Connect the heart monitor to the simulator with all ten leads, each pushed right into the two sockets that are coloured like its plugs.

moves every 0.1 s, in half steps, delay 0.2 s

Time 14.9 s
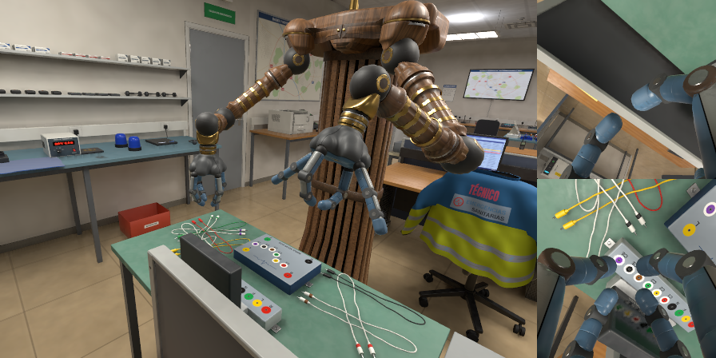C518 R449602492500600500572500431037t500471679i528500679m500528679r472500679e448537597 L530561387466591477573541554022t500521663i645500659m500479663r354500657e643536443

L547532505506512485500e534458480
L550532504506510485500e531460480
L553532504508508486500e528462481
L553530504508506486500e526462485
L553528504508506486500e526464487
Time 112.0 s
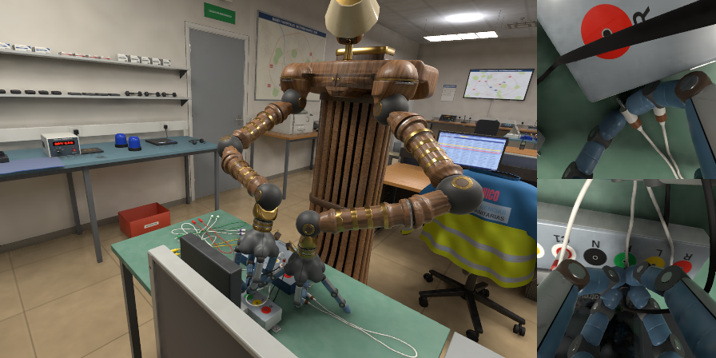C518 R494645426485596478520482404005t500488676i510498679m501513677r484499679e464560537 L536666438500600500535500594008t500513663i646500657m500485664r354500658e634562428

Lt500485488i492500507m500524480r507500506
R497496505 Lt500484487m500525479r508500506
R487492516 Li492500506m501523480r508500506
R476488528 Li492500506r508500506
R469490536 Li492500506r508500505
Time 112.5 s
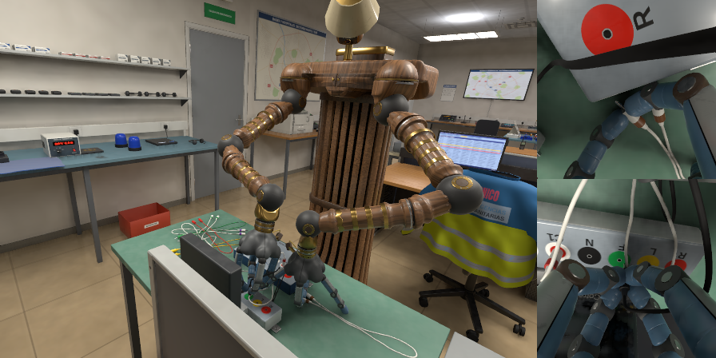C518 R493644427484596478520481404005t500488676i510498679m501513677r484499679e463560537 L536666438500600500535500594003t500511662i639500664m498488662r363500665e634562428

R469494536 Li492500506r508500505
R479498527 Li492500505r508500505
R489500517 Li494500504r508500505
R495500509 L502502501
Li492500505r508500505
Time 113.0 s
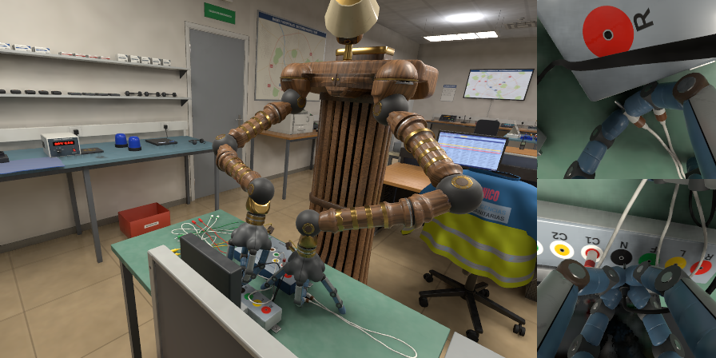C518 R487643434484596478520481404005t500488676i510498679m501513677r484499679e457561545 L536666438500600500535500594003t500511662i634500668m498488662r368500668e634562428

hold
hold
Li492500505r508500505
R498500504
R500506504497498501500
R500508504495498502500e498502504
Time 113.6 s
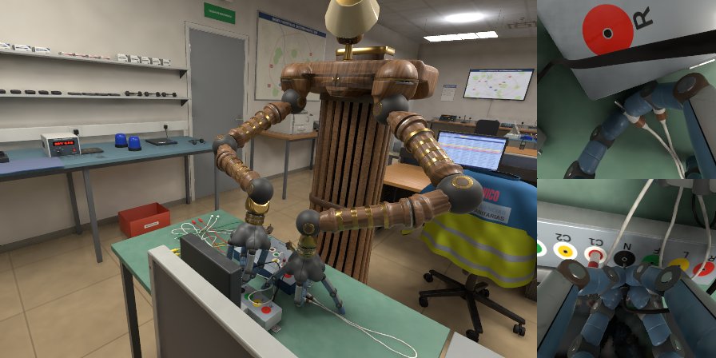C518 R486643434484596478520481404005t500488676i510498679m501513677r484499679e457561545 L536665438500600500535500594003t500511662i633500668m498488662r369500669e634562428

R500508504
R499506502
R499508502 Li492500505r508500505
R499508502
R499510502
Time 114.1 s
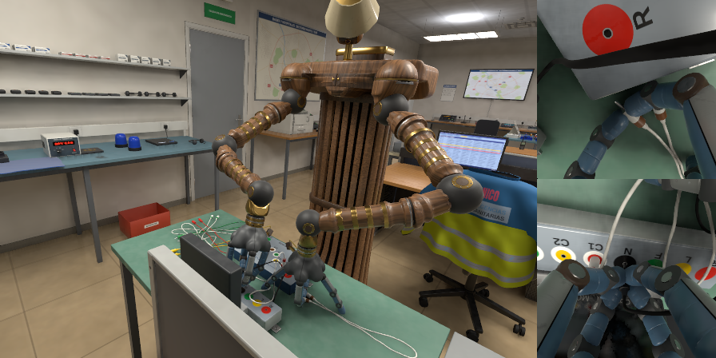C518 R486646434484596476521479404005t500488676i510498679m501513677r484499679e456562546 L536665438500600500535500594003t500511662i633500668m498488662r369500669e634562428

R499514502t500515490i471502479m499474482r530501480
R500518504t500517489i468502476m499471480r533501478
R498520504t500519487i465502473m499468477r536501475
R498522504
R499522502
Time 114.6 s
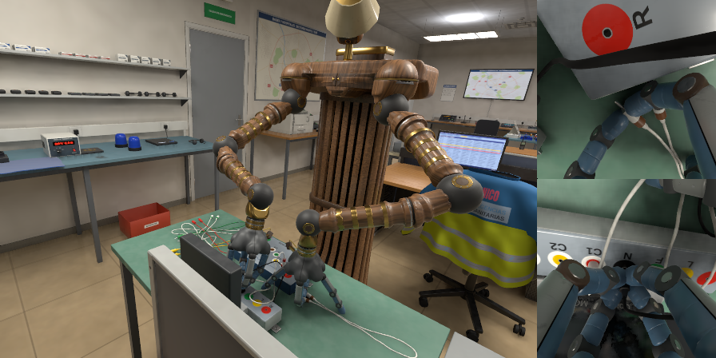C518 R486648434484596475521479405004t500488676i510499679m501513677r484499679e457563546 L536665438500600500535500594003t500511662i632500668m498488662r370500670e634562428

R499514502
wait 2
Rt500516490i469502477m499472480r532501478
R499510502t500506495i486502488m499486490r517501488
R498508504t500493502i506502498m499504500r500501498
Rt500489503i513502500m499510502r493501500
R501504503t500488504i514502502m499511503r492501501
R501498503t500490503i512501503m499510503r492501502
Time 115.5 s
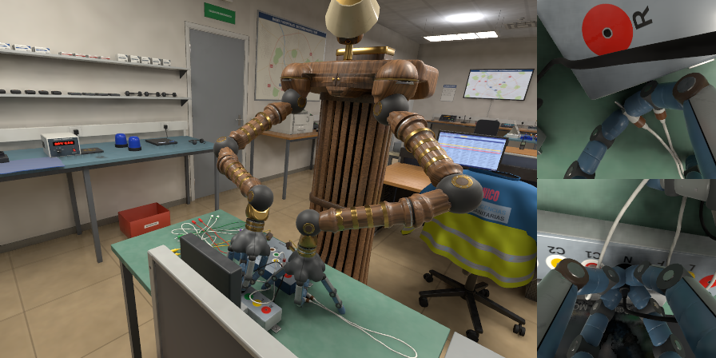C518 R486650434484596476521479405009t500486676i512498677m501514677r483499678e457564546 L536665438500600500535500594003t500511662i632500668m498488662r370500670e634562428

Rt500492503i505500502m499504501r497500501
R500498504t500494502i501500500m499500500
Rt500495502i499500500m500499499r501500500
hold
Rr501500500
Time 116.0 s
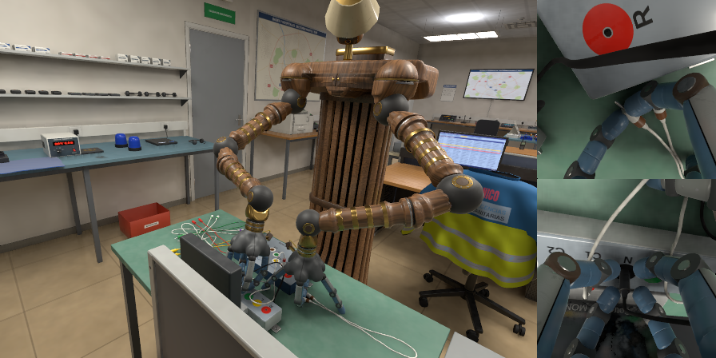C518 R486649434484596476521479404027t500476679i523500679m500523679r477500679e457564546 L536665438500600500535500594003t500511662i632500669m498488662r370501670e634562428

R501498503t500497502
R500494504
R500480504t500498501
R500464504t500496500i503500500m500503500r497500500e492480493 L501502503
R502442505505500496500t500491499i509500500m500509500r491500500 L501484503
R503422506511500492500t500490499 L502460501e501480489
R504410509520500488500t500493499 L500432496504496500500i493500504r506500503e504466484
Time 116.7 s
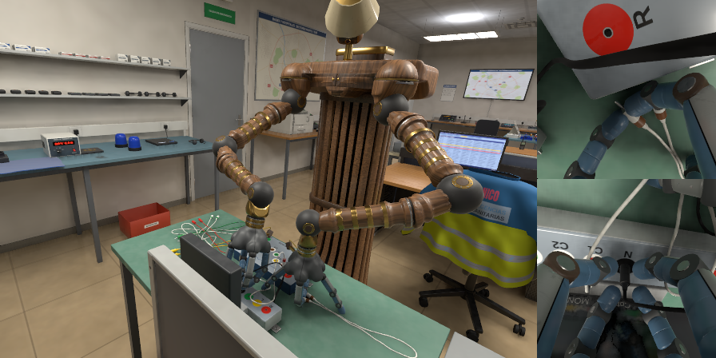C518 R487644435484596476521480404032t500472680i524500679m500524678r476500679e455560546 L536665438500600500535500594003t500511662i631500669m498488662r371500671e634561428

R508402514526500482500t500500499 L500412491510492499500e509462484
R515402522528500481500t500504500 L502400483517486498500i496500502r504500502e509462487
R520410529525498484500t500503500i497500500m500498500r503500500 L502398476522482496500i497500501r504500502e509462487
R518438537507490492500t500505500m500497500r503500500 L503396470524482497500e508464489
R513470543489480499500t500503498i495500498m500496498r505500498 L505398466524482497500i497500501r503500501e506466489
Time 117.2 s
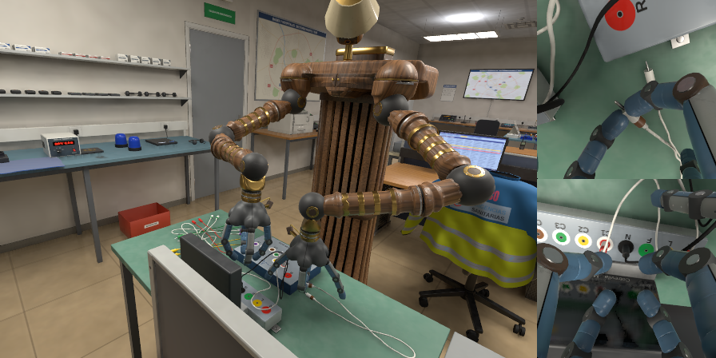C518 R490620439497600495520496402046t500467679i532500679m500532679r468500679e454548540 L536644435501600509528492596003t500511662i621500675m498488662r380500675e638551424

R511484547480474503500t500509496i487500494m500488495r513500494 L506398464525480495500i496500501e506464489
R511486547479474505500t500501499i498500499m500498499r503500499 L508400461525480495500e503466490
R512486545480474503500t500505498i492500497m500493497r508500497 L510402456524480497500e500470491
R513486543480474503500t500508497i489500495m500489495r511500495 L514404453524480497500e496470491
R511488542480474503500t500510496i486500493m500486493r514500493 L514404453527482496500e491468491
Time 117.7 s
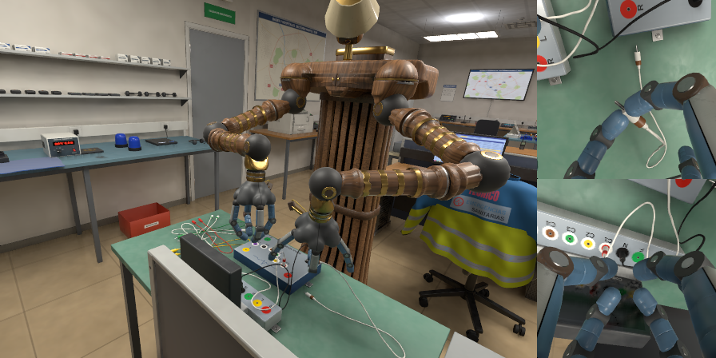C518 R493612450498598482539485409031t500473677i523500676m500524676r477500676e443550555 L538617425500595530510470595003t500511662i616500677m498488662r384500677e642541422

R510486544480474503500t500495503i509500504m500508504r490500504 L513402455527482496500e487468491
R512488545480474503500t500491505m500513507r485500507 L511400458524480497500e485468490
R515488544479474505500 L510400460524480497500e482470490
R518494542479474505500 L511400463525480495500e480468491
R524498536478474502500 L510400469525480495500e479450489
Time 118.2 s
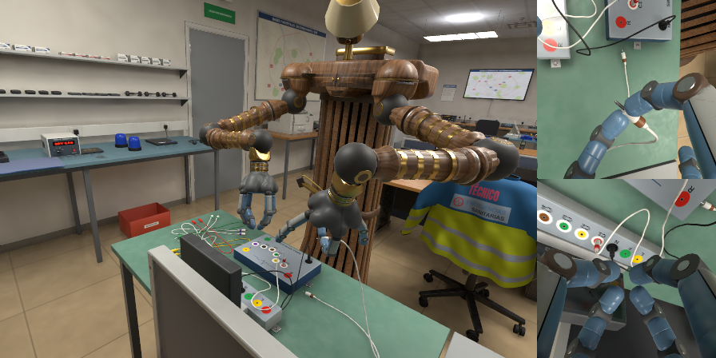C518 R496609460501593464561470426033t500473678i525500677m500525677r475500677e436554573 L541590413494586551492449586003t500511662i616500677m498488662r384500677e642532419

R531508523478474502500 L508398473526480498500e483436489
R531516510480476503500 L508396477526480498500e482446490
R529520497482478504500 L509394480527480496500e482464495
R524520490483480502500 L507396483527480496500e482468495
R510510494488488501500 L506394489527480496500
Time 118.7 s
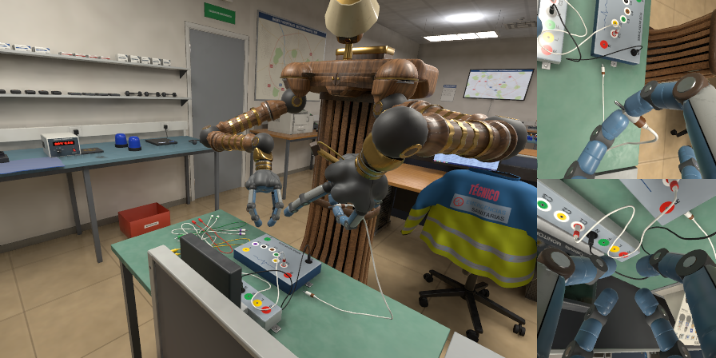C518 R504610465508584447577461450037t500471679i528500678m500528679r472500679e435560585 L544562405485572568476431568003t500511662i616500676m498488662r384500677e640519418

R502502501 L506394494527480496500
L507390495526478498500
L507392495526478498500
L509394496529478497500
R501500503 L507394499529480497500
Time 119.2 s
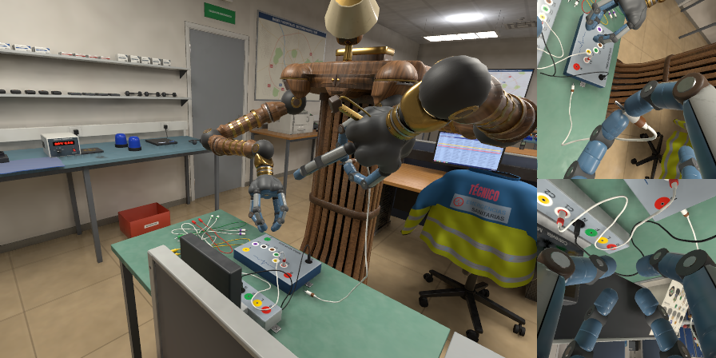C518 R506612463512581442581458458037t500471679i528500678m500528679r472500679e435562587 L545533402472555579463418544003t500511662i616500676m498488662r384500677e641511418

L507394499529480497500
L507394499529478497500
L507394499528478499500e503500499
L509392500528478499500e498526499
L509396500528480499500e494528499
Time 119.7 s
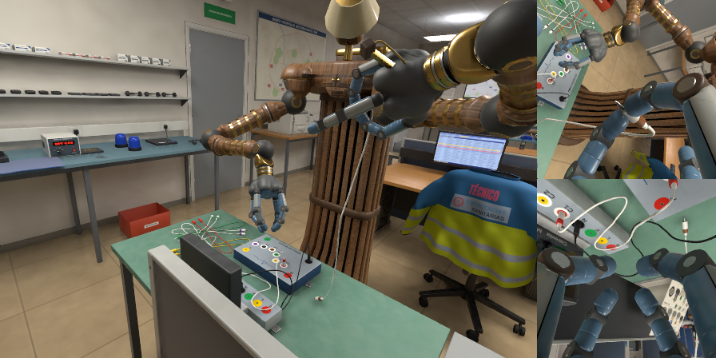C518 R506613463512581442581458458037t500471679i528500678m500528679r472500679e435562587 L547504401457536583454412514003t500511662i616500676m498488662r384500677e644507418

L508402502524482497500e488516496
L503412504516490500500e480498496
L500430504
L500462504
L499486506
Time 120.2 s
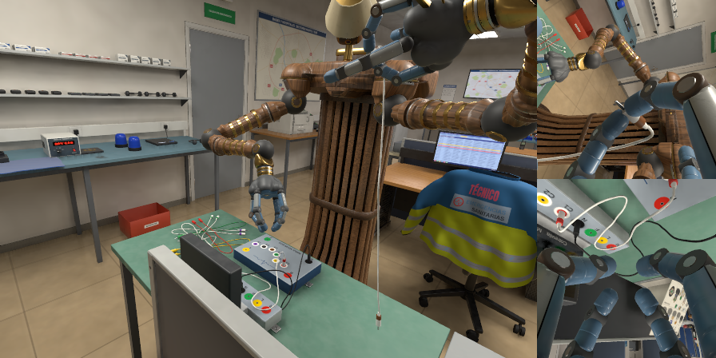C518 R506612463512581442581458458037t500471679i528500678m500528679r472500679e435562587 L548478400446522581452412492003t500511662i616500676m498488662r384500677e643507418

hold
hold
hold
hold
R500498504
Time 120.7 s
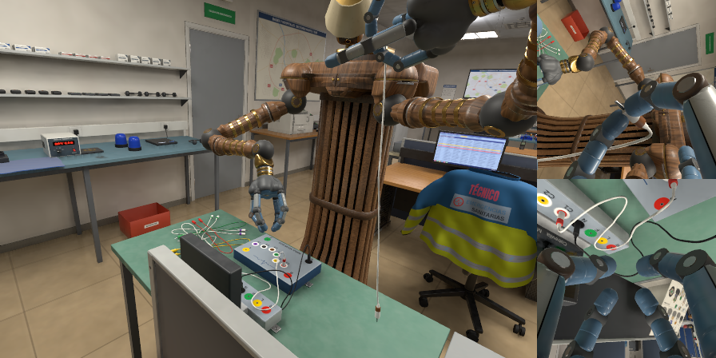C518 R506613463512581442581458458037t500471679i528500678m500528679r472500679e435562587 L548475400446521581453412491003t500511662i616500676m498488662r384500677e643507418

L501498507
R500498504
hold
hold
hold
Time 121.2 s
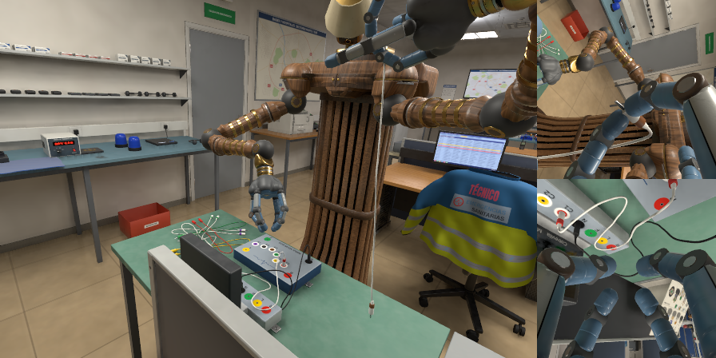C518 R506612464512581442581458458037t500471679i528500678m500528679r472500679e435562587 L548475400446521581453412491003t500511662i616500676m498488662r384500677e643507418

hold
hold
hold
hold
hold
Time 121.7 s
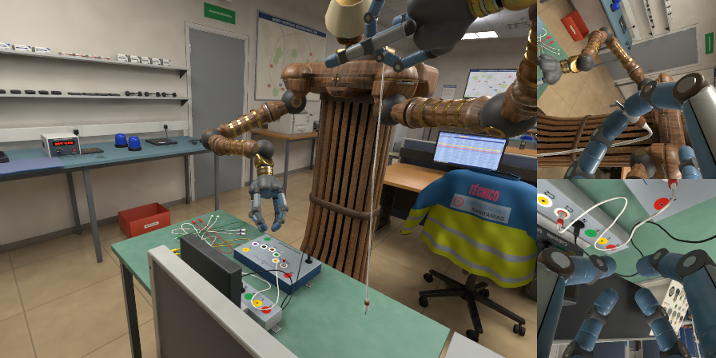C518 R506612464512581442581458458037t500471679i528500678m500528679r472500679e435562587 L548475400446521581453412491003t500511662i616500676m498488662r384500677e643507418

hold
hold
hold
hold
hold
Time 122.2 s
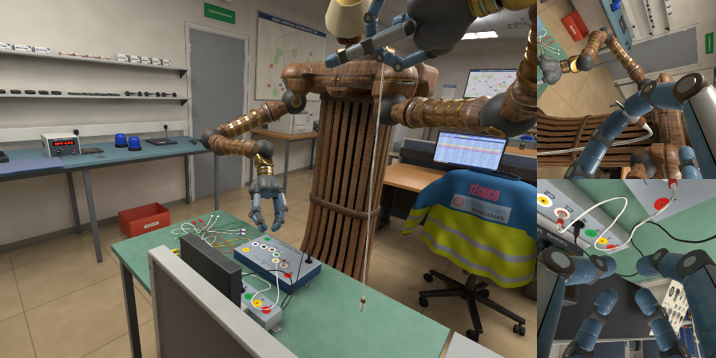C518 R506612464512581442581458458037t500471679i528500678m500528679r472500679e435562587 L548475400446521581453412491003t500511662i616500676m498488662r384500677e643507418

hold
hold
hold
hold
hold
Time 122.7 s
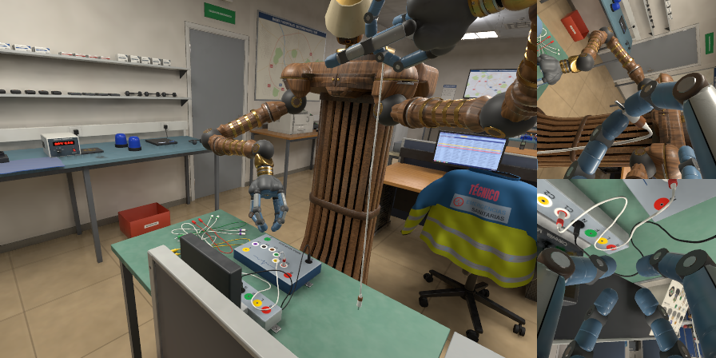C518 R506612464512581442581458458037t500471679i528500678m500528679r472500679e435562587 L548475400446521581453412491003t500511662i616500676m498488662r384500677e643507418

R530500496
R560500489
R581500485
R587500481e537514424
R590502481
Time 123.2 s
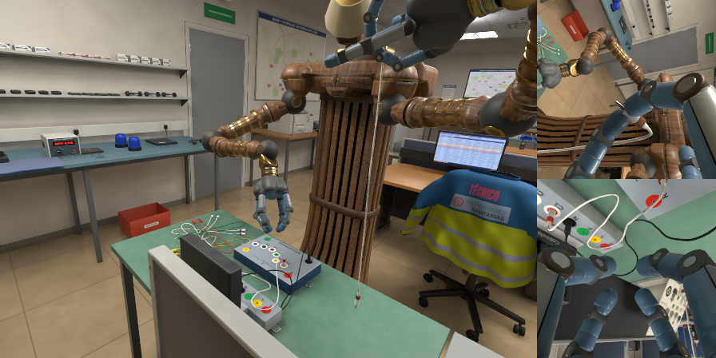C518 R515613462512581442581458458037t500471679i528500678m500528679r471500679e439565579 L548475400446521581453412491003t500511662i616500676m498488662r384500677e643507418

R588506480
R584514475
R578520469
R567528468e548514442
R551532469
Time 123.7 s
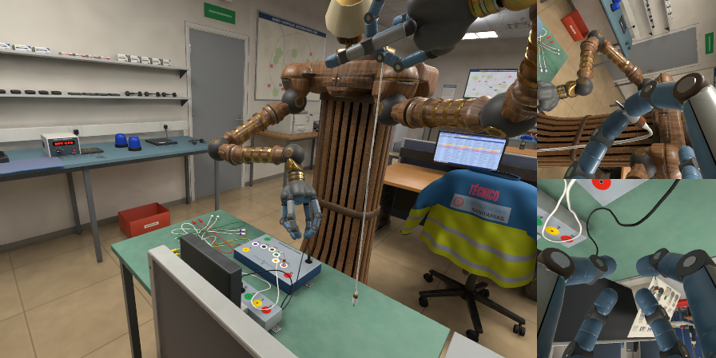C518 R538615455512581443581458458037t500471679i528500678m500528679r471500679e452570560 L548475400446521581453412491003t500511662i616500676m498488662r384500677e643507418

R528520481
hold
R498498504
hold
hold
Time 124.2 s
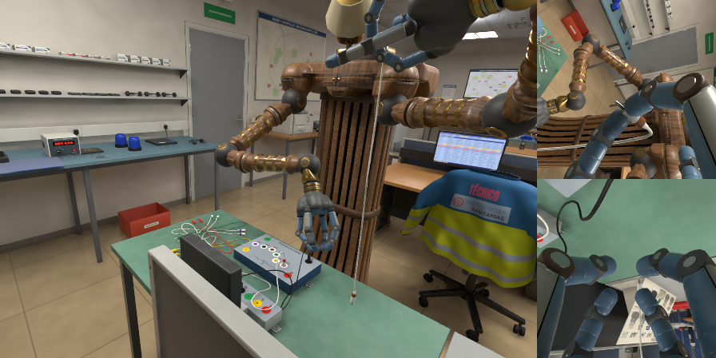C518 R548621449512581443581458458037t500471679i528500678m500528679r471500679e457572554 L548475400446521581453412491003t500511662i616500676m498488662r384500677e643507418

L501498503
hold
hold
hold
hold
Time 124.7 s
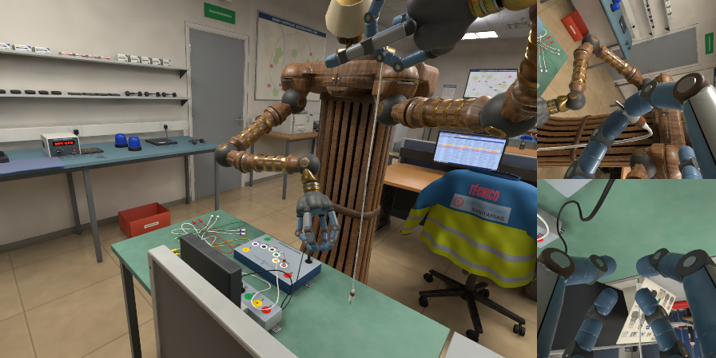C518 R548621449512581442581458458037t500471679i528500678m500528679r471500679e457572554 L548475400446521581453412491003t500511662i616500676m498488662r384500677e643507418

hold
hold
hold
hold
hold
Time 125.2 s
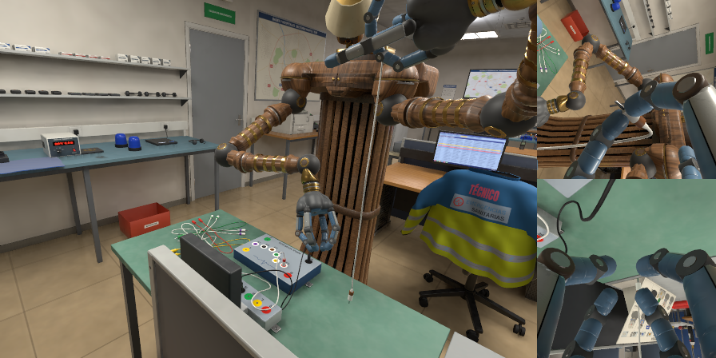C518 R548621449512581442581458458037t500471679i528500678m500528679r471500679e457572554 L548475400446521581453412491003t500511662i616500676m498488662r384500677e643507418

hold
hold
hold
hold
hold
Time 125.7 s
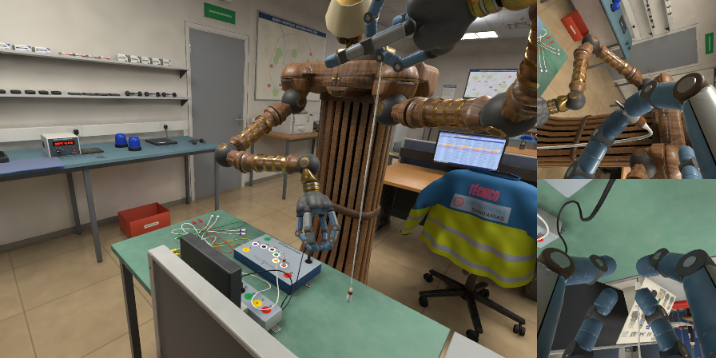C518 R548621449512581442581458458037t500471679i528500678m500528679r471500679e457572554 L548475400446521581453412491003t500511662i616500676m498488662r384500677e643507418

hold
hold
hold
hold
hold
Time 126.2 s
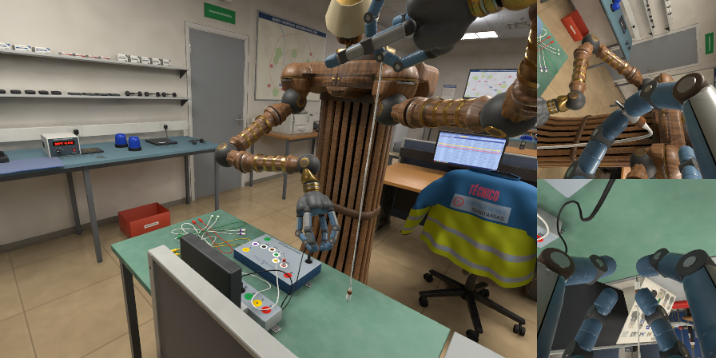C518 R548621449512581442581458458037t500471679i528500678m500528679r471500679e457572554 L548475400446521581453412491003t500511662i616500676m498488662r384500677e643507418

hold
hold
hold
hold
hold
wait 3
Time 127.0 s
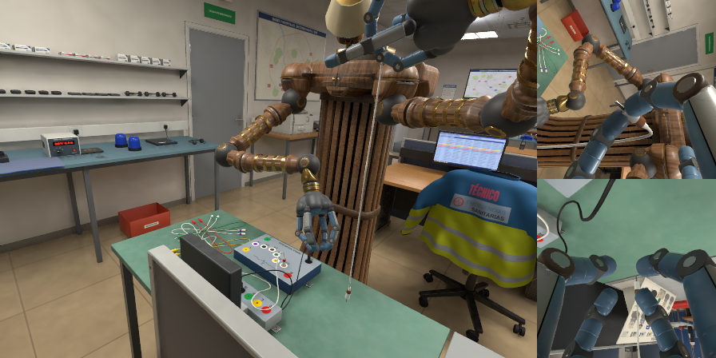C518 R548621449512581442581458458037t500471679i528500678m500528679r471500679e457572554 L548475400446521581453412491003t500511662i616500676m498488662r384500677e643507418

R518506492500510500500t500498500i503500500m500503500r498500500
R537514477500520500500
R551518469500526500500m500502500
R557520467499530502500
R559522466499532502500e585518439
R558522465499532502500e587512440
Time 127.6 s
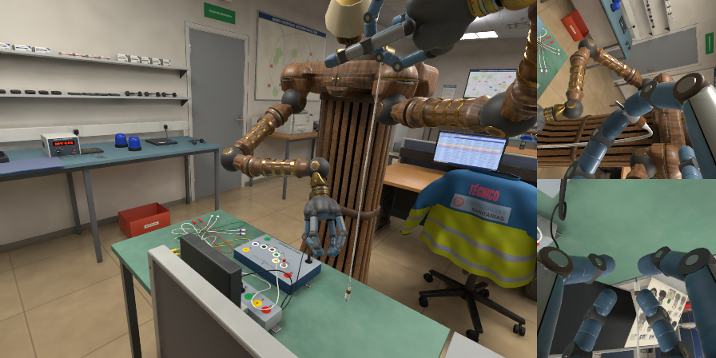C518 R555624443503581442573458446042t500469679i531500678m500531679r470500679e471578544 L548475400446521581453412491003t500511662i616500676m498488662r384500677e643507418

R549518460497530501500e587508445
R543516455497530501500e586502451
R524512452498528499500e574494456
R506506455498524499500
R496500473497514501500
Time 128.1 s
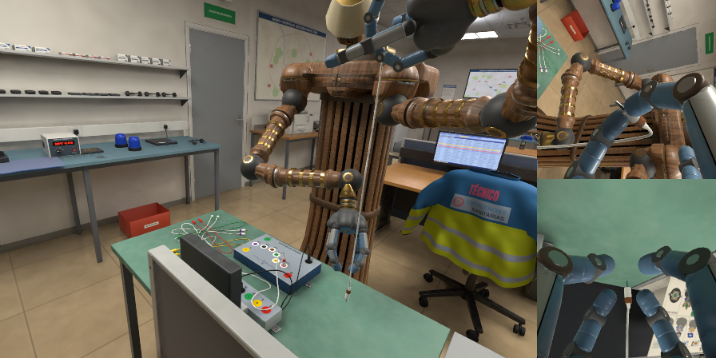C518 R568630432486581444555459427042t500469679i531500678m500531679r470500679e493579530 L548475400446521581453412491003t500511662i616500676m498488662r384500677e643507418

hold
R499496502
hold
R501498503500500500500
hold
